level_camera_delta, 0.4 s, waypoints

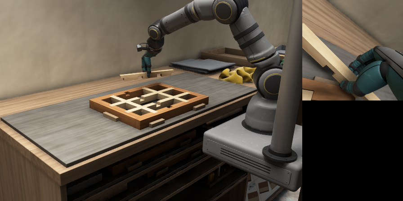R -10 326 1304, 4 100 -4, -34 5 94, 15, tips 13 24 104, 18 51 105, 4 52 105. Base. Camera 415, 1 32 95, 100 -2 0

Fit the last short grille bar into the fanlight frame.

R499499389495570496486t501516495i499491496m500494497 B500500500
